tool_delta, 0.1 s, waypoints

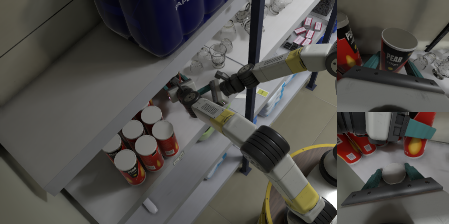R -78 1179 774, -85 52 -7, -8 -1 100, 79. L -170 1114 863, -38 46 80, 90 0 43, 75. Camera 1199, -14 84 53, 99 17 0

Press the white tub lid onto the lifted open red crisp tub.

R500500500500500501497 L507500496500500500498
